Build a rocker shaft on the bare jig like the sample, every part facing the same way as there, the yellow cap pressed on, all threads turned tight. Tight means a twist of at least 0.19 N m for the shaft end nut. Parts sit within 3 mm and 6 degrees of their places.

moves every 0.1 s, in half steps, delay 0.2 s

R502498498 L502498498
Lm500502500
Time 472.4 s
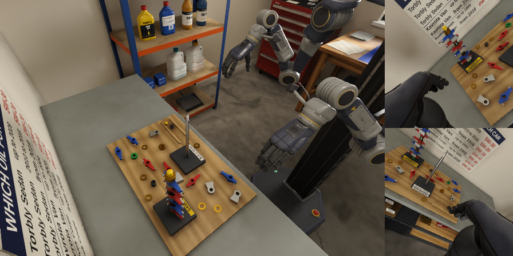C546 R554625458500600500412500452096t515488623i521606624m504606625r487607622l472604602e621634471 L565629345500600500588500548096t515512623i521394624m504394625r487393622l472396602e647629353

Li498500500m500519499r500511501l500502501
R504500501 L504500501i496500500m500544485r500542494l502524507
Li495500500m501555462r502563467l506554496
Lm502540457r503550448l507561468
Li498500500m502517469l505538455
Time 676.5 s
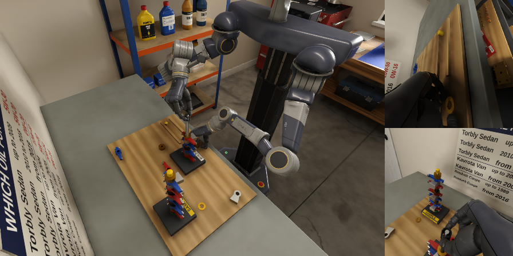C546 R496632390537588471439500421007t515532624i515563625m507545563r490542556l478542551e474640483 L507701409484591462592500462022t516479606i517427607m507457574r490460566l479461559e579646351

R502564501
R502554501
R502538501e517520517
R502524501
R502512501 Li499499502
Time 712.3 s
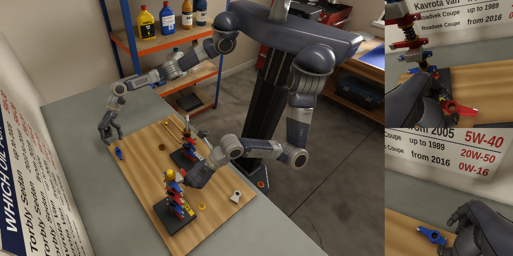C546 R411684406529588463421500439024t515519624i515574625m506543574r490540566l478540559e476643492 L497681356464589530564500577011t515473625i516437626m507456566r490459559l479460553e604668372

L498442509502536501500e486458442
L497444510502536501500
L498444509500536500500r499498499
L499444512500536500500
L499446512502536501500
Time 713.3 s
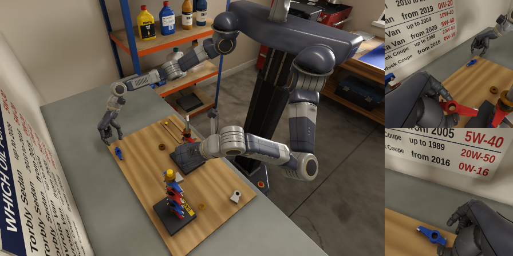C546 R411684406529588463421500439024t515519624i515574625m506543574r490540566l478540559e476643492 L495649362494589546599500514011t515473625i516437626m507455563r490457556l478459551e590644346

L500444520500536500500
L501444523500536500500
L500444527500536500500
L500446530500536500500
L501446536500536500500
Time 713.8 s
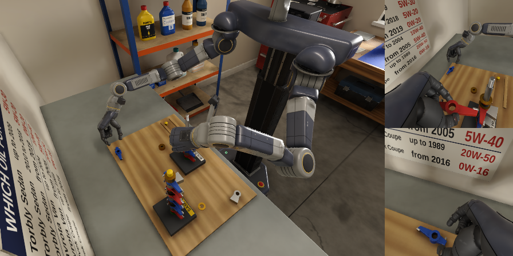C546 R411684406529588463421500439024t515519624i515574625m506543574r490540566l478540559e476643492 L495634367510589545598500479011t515473625i516437626m507455563r490457556l478459551e578631342

L503448542500534500500
L507458545500528500500
L509474542500518500500
L507486530500508500500e490490503
hold
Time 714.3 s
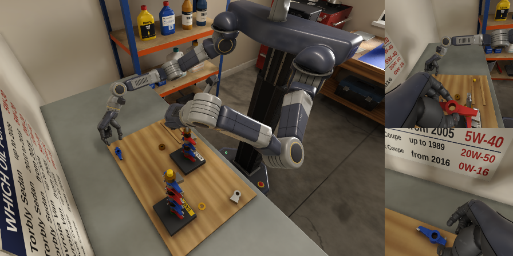C546 R411684406529588463421500439024t515519624i515574625m506543574r490540566l478540559e476643492 L496622376522589541588500452011t515473625i516437626m507455563r490457556l478459551e569622343

hold
hold
hold
Lt502487497
L504498505
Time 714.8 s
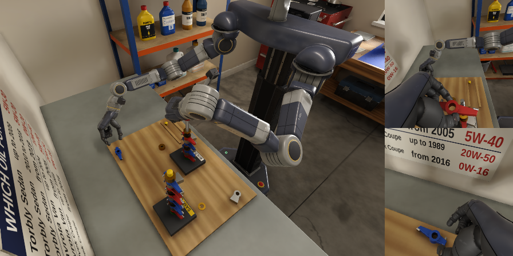C546 R411684405529588463421500439024t515519624i515574625m506543574r490540566l478540559e476643492 L496621380524589540586500449011t515473625i516437626m507455563r490457556l478459551e568621343

L503502522
L503504540
L502506541
L502506534
L504508518
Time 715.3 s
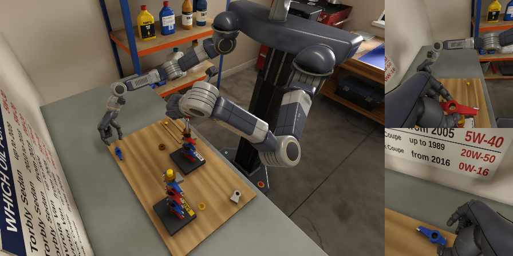C546 R411684406529588463421500439024t515519624i515574625m506543574r490540566l478540559e476643492 L496622386524589540586500449011t516472625i516437626m507455563r490457556l478459551e567623344

L504512505
L503518500
L503522500502502501500
L502524501502510501500
L502526501500520500500
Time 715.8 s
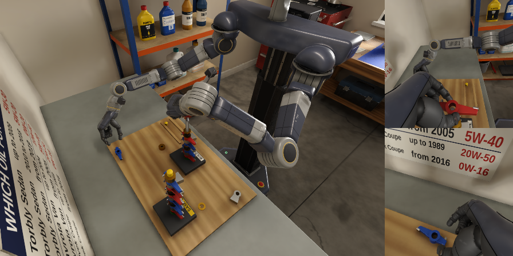C546 R411684406529588463421500439024t515519624i515574625m506543574r490540566l478540559e476643492 L496625389524589540586500449011t516472625i516437626m507455563r490457556l478459551e567626345

L500530503500530500500
L500534503500534500500
L500536503500534500500e476492512
L500536503500534500500
L502534504500536500500
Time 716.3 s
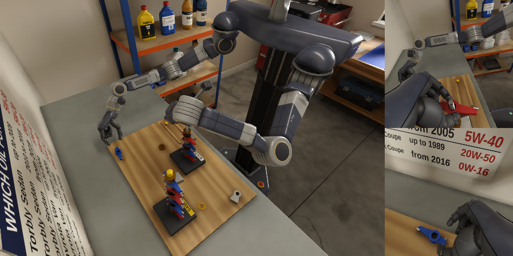C546 R411684406529588463421500439024t515519624i515574625m506543574r490540566l478540559e476643492 L496635389534588533569500428011t516472625i516437626m507455563r490457556l478459551e563627348

L502534504499534502500
L502530504499526502500
L502524504500518500500
L503512502
hold
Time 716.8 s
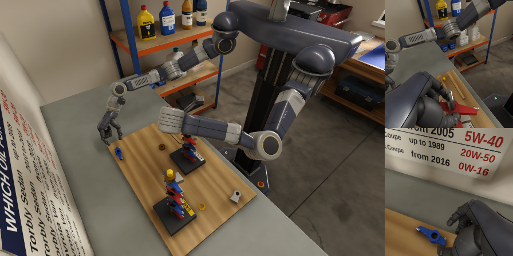C546 R411684406529588463421500439024t515519624i515574625m506543574r490540566l478540559e476643492 L496644389541588523549500413011t516472625i516437626m507455563r490457556l478459551e557626352

L503500500499500502500
hold
hold
Lt500490498i501509498
Lt500497499i500503499
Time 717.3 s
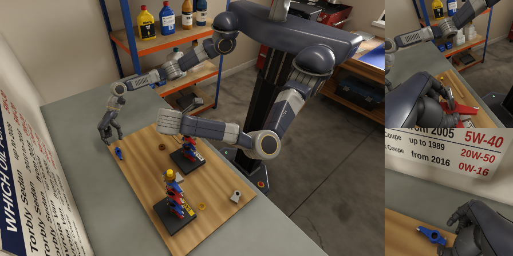C546 R411684406529588463421500439024t515519624i515574625m506543574r490540566l478540559e476643492 L496645389541589522546500411011t516472625i516437626m507455563r490457556l478459551e556626353

Lt500501500i500499500
Lt500502500i500498500
Lt500503500i500497500
Lt500504500i500496500
Lt500508500i500491500m500501505r500502504l500500503
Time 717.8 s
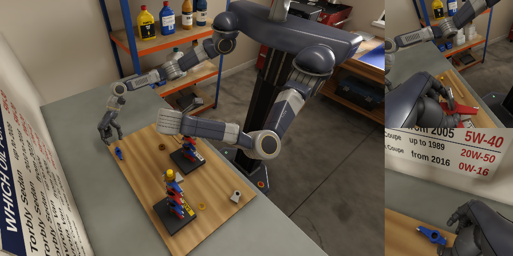C546 R411684406529588463421500439024t515519624i515574625m506543574r490540566l478540559e476643492 L496645389541589522546500411015t516475625i515434626m507455563r490457556l478459551e556626353

Lt499505500m500501506l500501503
Lm500500506r500502507l501502506
Lm500500506r500500504l500501503
Lm500500505r500500502l500500503
Lr500500502l500500502
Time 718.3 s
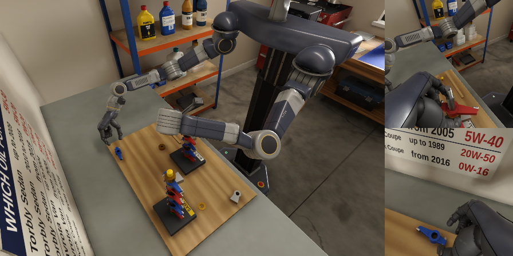C546 R411684406529588463421500439024t515519624i515574625m506543574r490540566l478540559e476643492 L496645389541589522546500411025t515481625i515426626m507456570r490459562l478460556e556626353

L504498501m500500502
L504490501r500500502
L503480500500498500500r500500502l501500501
L503480500500484500500
L506486499500470500500
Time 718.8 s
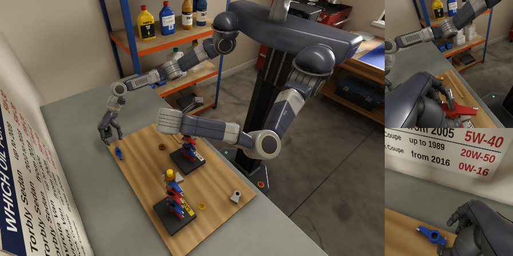C546 R411684406529588463421500439024t515519624i515574625m506543574r490540566l478540559e476643492 L496643389541588522547500412025t515481625i515425626m507456574r490459564l478460558e556626353

L507494498500464500500l500501501
L505496496500464500500e536518482
L504498498500462500500
L506500499500462500500
L506500499502464501500
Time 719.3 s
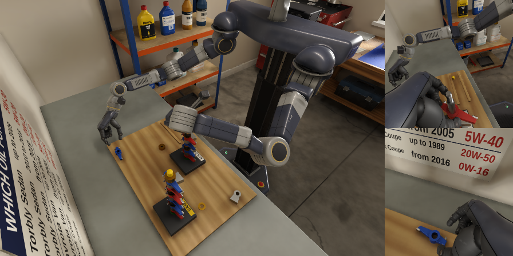C546 R411684406529588463421500439024t515519624i515574625m506543574r490540566l478540559e476643492 L496641389532589533573500431025t515481625i515425626m507456574r490459566l478461560e565631348

L506498499502464501500
L507498498500462500500
L507500498500462500500
L506500499500464500500e532514494
L504498501500464500500
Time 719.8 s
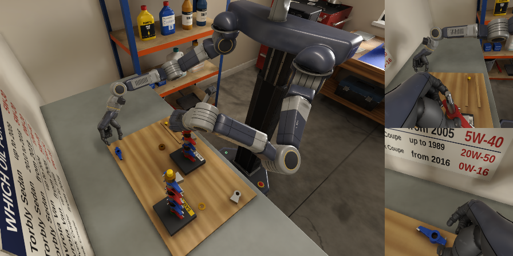C546 R411684406529588463421500439024t515519624i515574625m506543574r490540566l478540559e476643492 L497641389520588542591500458025t515481625i515425626m507456574r490459566l478461560e573637347

L504498501500462500500
L507500500500462500500
L507500500500464500500
L506498502500464500500
L504500501500462500500
